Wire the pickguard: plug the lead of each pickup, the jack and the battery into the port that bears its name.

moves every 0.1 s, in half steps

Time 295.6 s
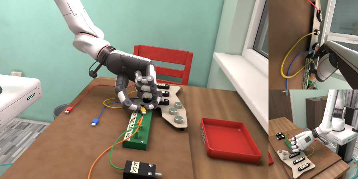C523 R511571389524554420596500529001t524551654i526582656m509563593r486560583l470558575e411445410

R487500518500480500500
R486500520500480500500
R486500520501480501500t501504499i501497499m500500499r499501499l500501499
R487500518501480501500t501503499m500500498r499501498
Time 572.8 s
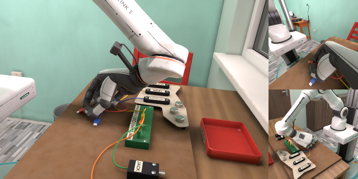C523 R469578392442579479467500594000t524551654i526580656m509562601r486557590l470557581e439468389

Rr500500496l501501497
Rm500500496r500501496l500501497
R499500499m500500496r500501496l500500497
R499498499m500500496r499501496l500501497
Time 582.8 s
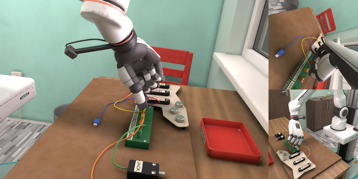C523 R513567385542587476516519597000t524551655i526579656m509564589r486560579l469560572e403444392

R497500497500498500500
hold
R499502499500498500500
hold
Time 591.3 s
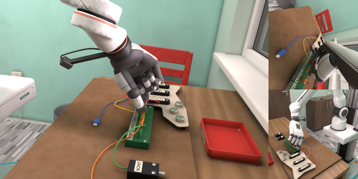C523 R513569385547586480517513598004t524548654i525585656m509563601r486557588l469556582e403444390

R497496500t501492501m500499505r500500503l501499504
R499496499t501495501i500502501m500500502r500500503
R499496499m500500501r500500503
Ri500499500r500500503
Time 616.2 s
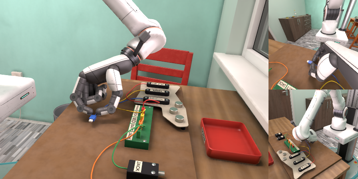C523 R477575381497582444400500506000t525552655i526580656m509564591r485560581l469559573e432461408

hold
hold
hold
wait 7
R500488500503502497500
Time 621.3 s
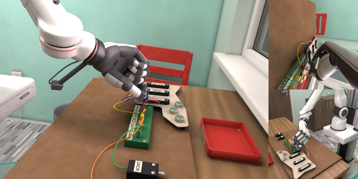C523 R514562394579559486513506599000t524552655i526580658m509564589r486561579l468559572e395442393

R497500497500498497500r500500501
R494504497501496496500
R493506498501494496500
R493508498501494496500
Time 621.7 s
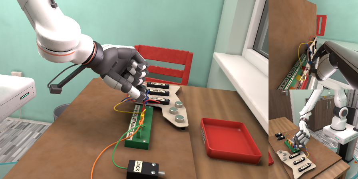C523 R513563393581558488511506599000t524552655i526579657m509564590r486561580l469559573e397442392

R496506499500496494500
R497504497500496494500
hold
hold
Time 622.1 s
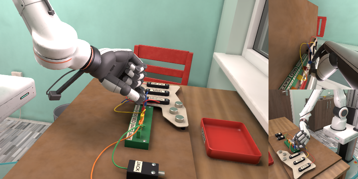C523 R513564393583555491507505600000t524552655i526579657m509563590r486561581l469559573e399443390

R499500501
hold
hold
hold
R500500500
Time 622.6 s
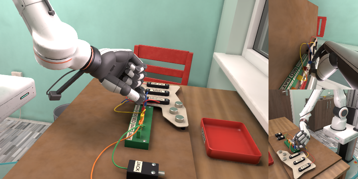C523 R513565393583555491507505600000t524552655i526579657m509563590r486561581l469559573e399443390

R500502500
R499504501
hold
R497502500
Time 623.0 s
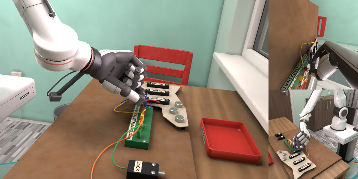C523 R513565394583555491507505600000t524552655i526579657m509563590r486561581l469559573e399443390

R499502499497502500500
R500502500
R499502501
hold
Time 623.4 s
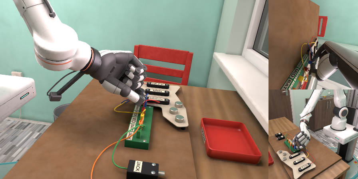C523 R513566394583555490508506599000t524552655i526579657m509563590r486561581l469559573e399443390

hold
Rt501506497i501494497r500500499
Rt501507497i501493497
Rt502508496i502492496
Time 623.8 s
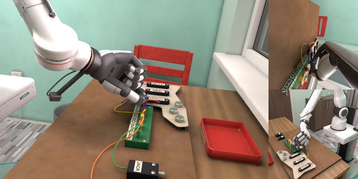C523 R513566394583555490508506599000t524552655i526579657m509563590r486561580l469559573e399443390

Rt502509496i502491496l501500499
Rt502510495i502490495
hold
Rm500501499
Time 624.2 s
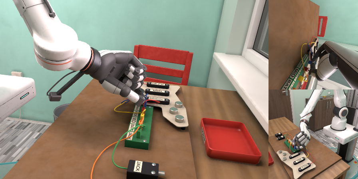C523 R513566394583555490508506599000t524552655i526579658m509564590r486561580l469559572e399443390

hold
R500498500
R499496499
R500496497t501509496i501492495
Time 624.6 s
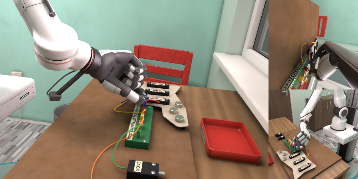C523 R513566394583555490508506599000t524552655i526579658m509564589r486561580l469559572e399443390

Rt501506497i501494497r500501499
Ri501495497m500499501
R499500499r499500500l500500501
hold
R499502499
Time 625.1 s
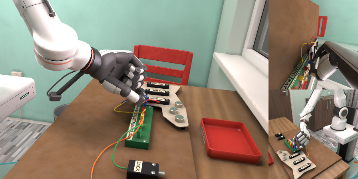C523 R513566393583555490508506599000t524552655i526579657m509563590r485561580l468559573e399443390

R499504499
Ri501494497m500500501
Rt501507497i501493497
R499502499m500501500l501500500
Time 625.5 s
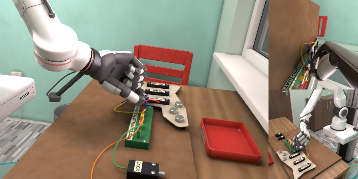C523 R513566393583555490508506599000t524552655i526579657m509563590r485561580l468559573e400443390

Rt501509496i502492496
R500502500i502491495m500500499
Rt502510495i502490495
hold
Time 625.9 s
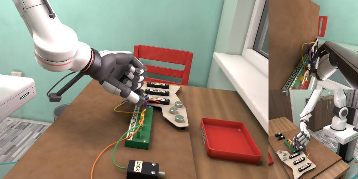C523 R513566393583555490508506599000t524552655i526579657m509564589r485561580l469559573e400443390

hold
R500500500500502506500
R500500500501502513500
R500498500501502518500
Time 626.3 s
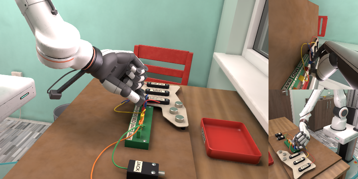C523 R513566393580558489509506599000t524552655i526579658m509564589r485561580l469559573e399443391

R500498500501502521500
R501498499503502523500
R501498499503502523500
R501498499503500520500
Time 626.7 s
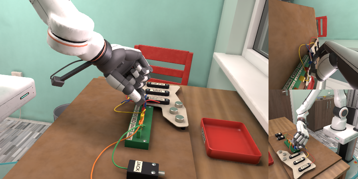C523 R513566393571570489509506599000t524552655i526579658m509564589r485561580l469559573e398443391

R501498499503500514500t502509496i502491495
R501500499501500507500t502510496i502490495
R500500500t501508497
hold
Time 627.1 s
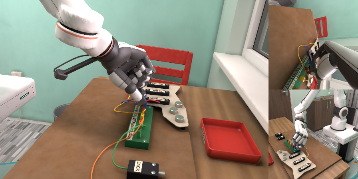C523 R513566393564576490509506599000t524555654i527576656m509564589r485561580l469559573e399443391

Ri501493496
Ri501492496
hold
Ri501493497
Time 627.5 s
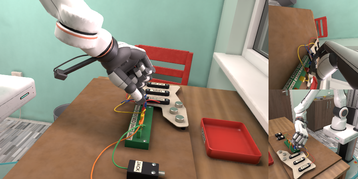C523 R513566393564576490509506599000t524556654i526576656m509564589r485561580l469559573e399443391

R500500500500502500500t501504498i501496498m500500501
R501502501500506500500t501503499i501497499m500499504r500499502l501499502
R500502503500510500500m500499505r501498504l501498504
R500502503500512500500m500499505r500498505
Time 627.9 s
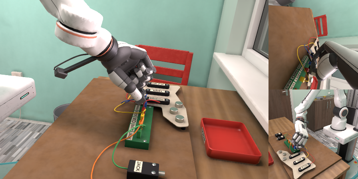C523 R513566393563576487513506599000t524555654i527576656m509563593r485560582l469558574e398443392

R500504503500512497500
R500504503500510497500i500497499m500500503r500500502l501500502
R500504500500506500500
Rt501503499i500497499
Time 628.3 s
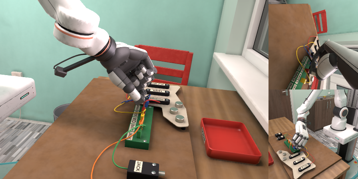C523 R513567394563576483520506598000t524557654i527575656m509562596r486559586l469557578e397442393

Rm500500499r500500499l501500500
Rt501504498i501496498l501500499
Rt501505498i501495498m500500498r500500498l500501498
Ri501495497m500501498r500501498l500501498
